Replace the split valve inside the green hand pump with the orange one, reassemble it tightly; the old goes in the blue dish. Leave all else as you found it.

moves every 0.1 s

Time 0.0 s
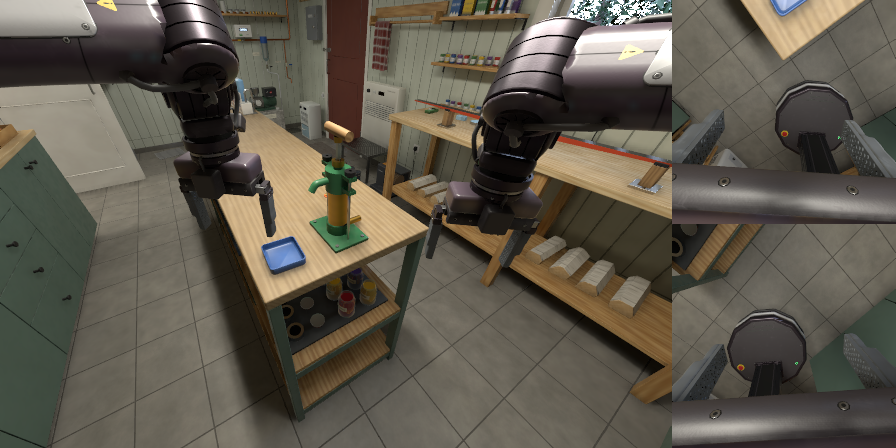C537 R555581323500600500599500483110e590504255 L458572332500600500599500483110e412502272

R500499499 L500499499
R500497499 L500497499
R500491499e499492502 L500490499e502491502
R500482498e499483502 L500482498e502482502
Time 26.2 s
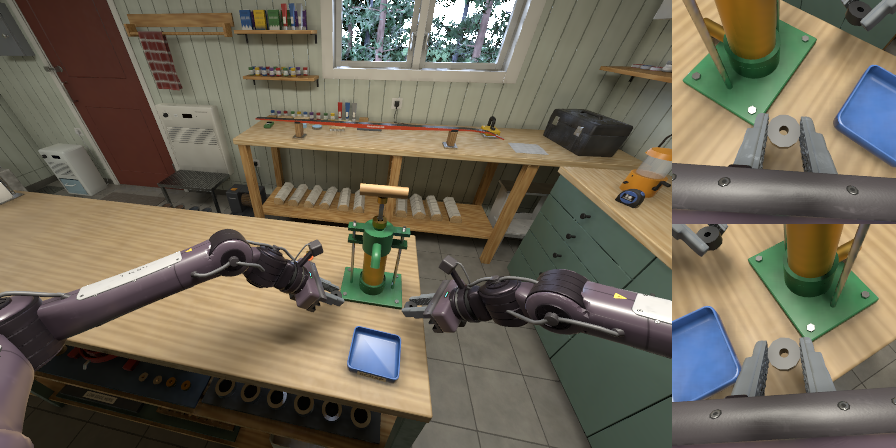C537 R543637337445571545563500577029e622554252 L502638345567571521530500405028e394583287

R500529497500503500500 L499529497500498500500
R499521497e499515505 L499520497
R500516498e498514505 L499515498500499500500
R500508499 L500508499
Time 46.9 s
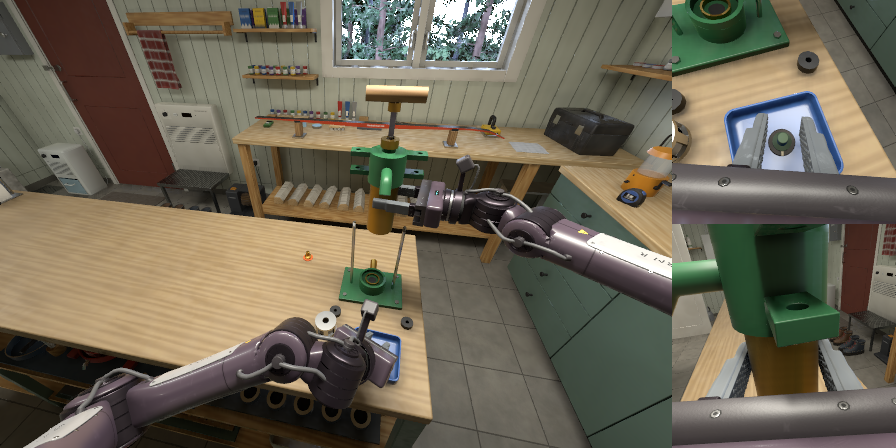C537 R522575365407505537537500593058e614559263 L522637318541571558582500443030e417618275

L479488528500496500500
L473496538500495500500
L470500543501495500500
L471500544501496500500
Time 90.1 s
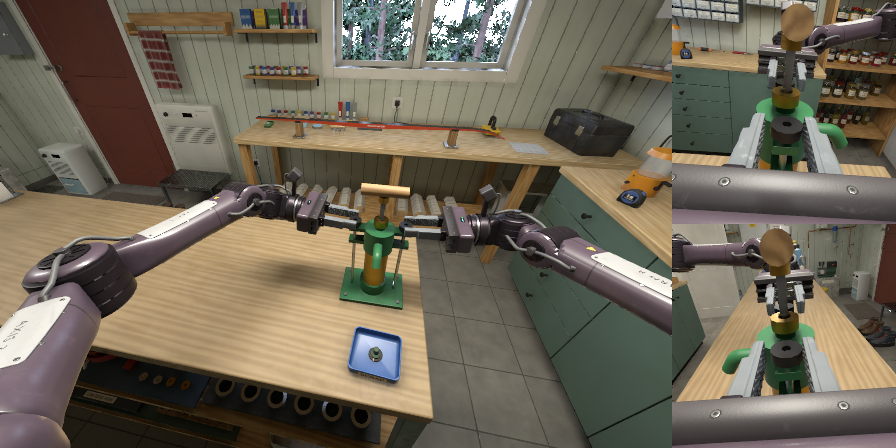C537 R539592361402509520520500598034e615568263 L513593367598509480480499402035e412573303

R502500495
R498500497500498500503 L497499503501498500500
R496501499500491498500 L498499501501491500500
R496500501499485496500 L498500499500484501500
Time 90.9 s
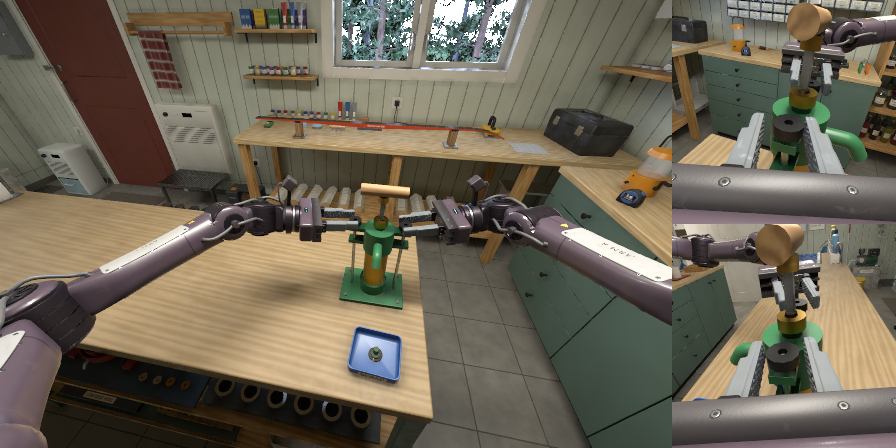C537 R537593361401514500500500600037e606564273 L512593368598511515515500401036e400581293

L502499499500484500500
L502499499500484501500
L501500500500483501500e493502492
L501499500500483501500
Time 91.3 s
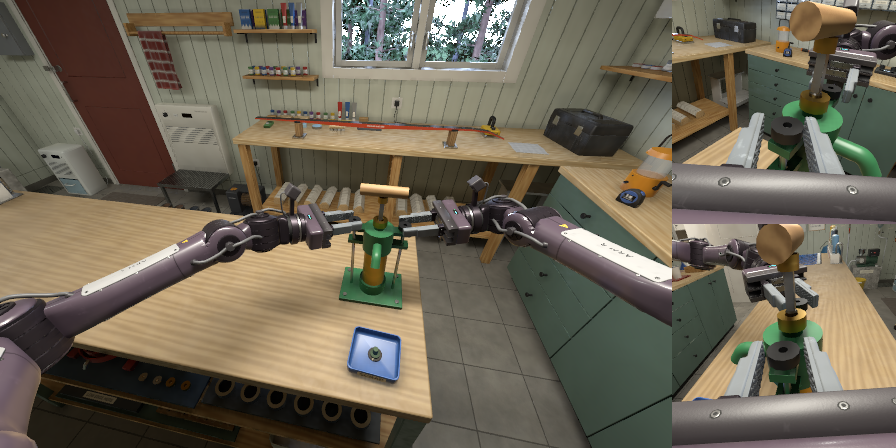C537 R537593361401514500500500600037e606565273 L512593368591512539539500408036e395584287

L500499500500484501500
L501500499499484500500
L501500500499483500500
L501499500500483501500
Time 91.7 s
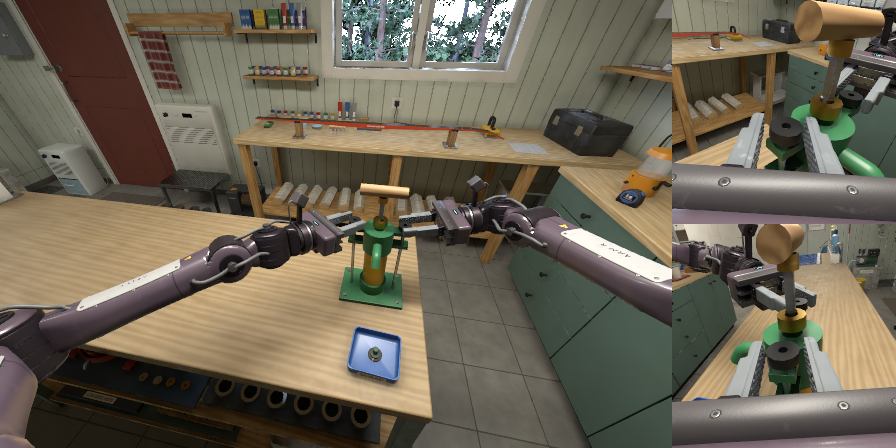C537 R537593361401514500500500600037e606565273 L513593369578513561561500421036e394586285

L500499500500484501500
L500500499500485501500
L500500499500490500500
hold
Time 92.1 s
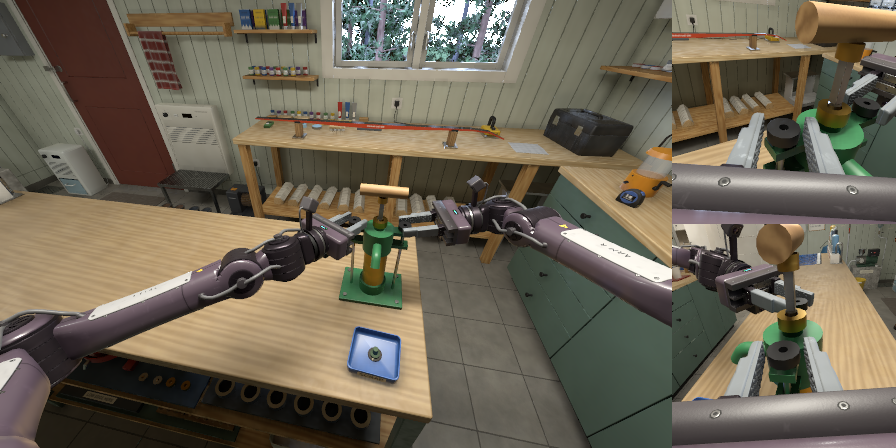C537 R537593361401514500500500600037e606565273 L513593369566514574574500433036e396590286

hold
R499499498500500500464 L499499499500500500464
hold
hold
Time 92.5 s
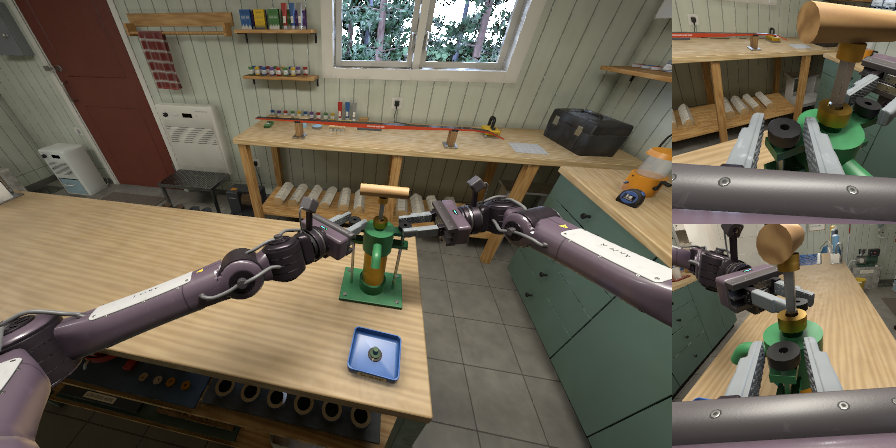C537 R537593361401514500500500600034e606565273 L513593369566514574575500433036e396590286

hold
hold
hold
R500499499500501500500 L500499499500502500500
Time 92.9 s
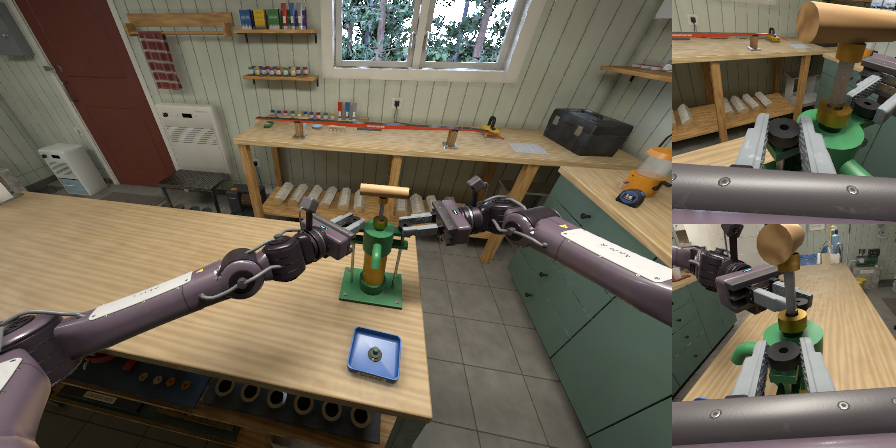C537 R537593361401514500500500600029e606565273 L513593369566514574574500433027e396590286

R500499499500508500500 L500499498500508500500
R500499500500516500500 L500499498500515500500
R501499500500519500500 L501499498500519500500
R501499500500519500500e520501475 L501499497500520500500
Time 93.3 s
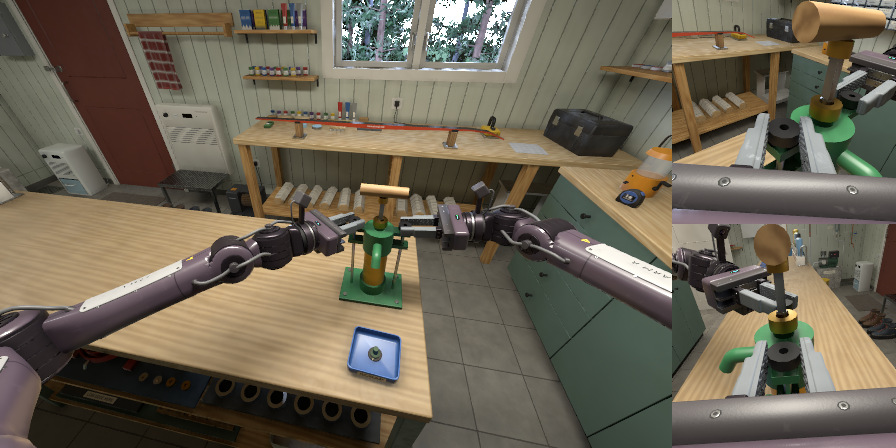C537 R537593362404514522523500597028e613566266 L513593369581514557558500418027e394587286

R501499500500519500500 L500499497500519500500
R502499500500519500500 L500499497500519500500
R502499500500518500500 L500499497500520500500e508491512
R502499500500520500500 L500499497500520500500
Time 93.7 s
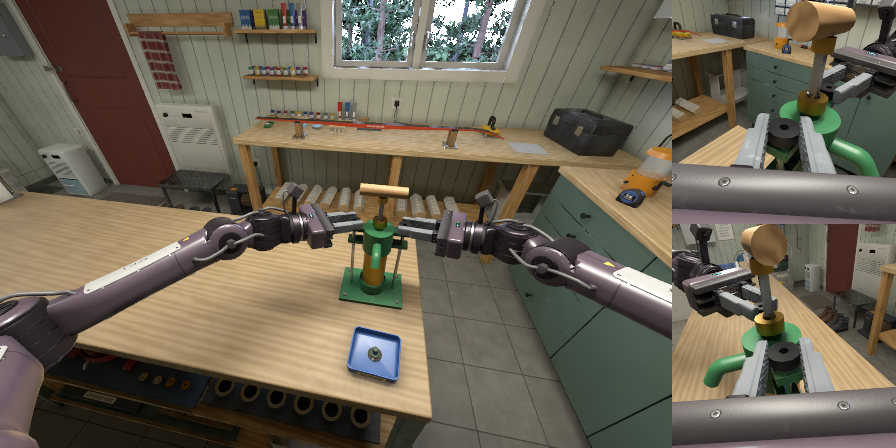C537 R537593363413514547547500588028e620566256 L513593368594514532532500405027e395584288

R502499500500521500500 L500500498500520500500
R502499500500521500500 L500500498500520500500
R501499500500520500500 L500500497500520500500
R501499500500520500500 L500500497500520500500
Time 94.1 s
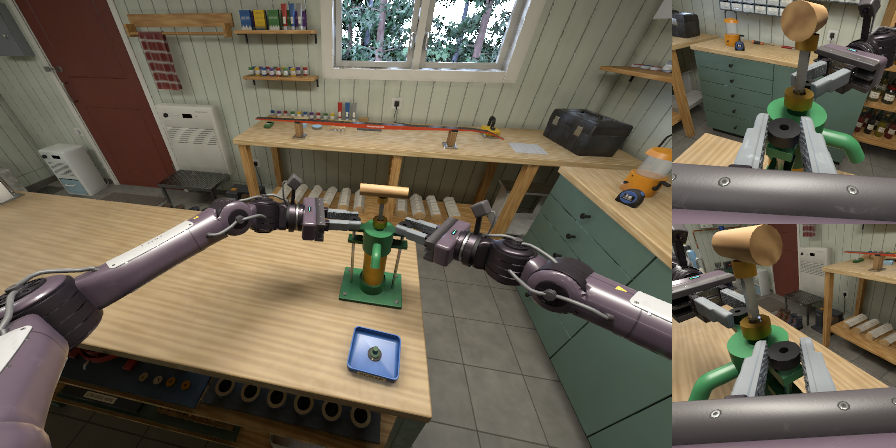C537 R538593363431514571571500570029e623568250 L514593367599514505505500400028e401580295

R501499500500520500500 L500500497500521500500
R502499500500520500500e499500502 L500500497500521501500
R502499500500519500500 L500500497500520501500
R502499499500517500500 L499500498500518500500
